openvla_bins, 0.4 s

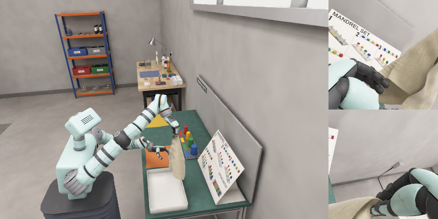R 58 141 1205, 5 89 45, 61 33 -72, 0, tips 14 36 106, 19 45 106, 4 41 106. L 5 299 1369, 34 56 -76, -94 18 -29, 36, tips 13 -15 104, 18 -64 105, 3 -64 105. Base. Camera 1131, -4 -89 -45

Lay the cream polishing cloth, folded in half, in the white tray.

128 128 128 128 128 128 2 128 128 128 128 128 128 128 128 128 137 131 126 122 159 140 114 128 128 128 128 128 128 128 128 128 128 128 128
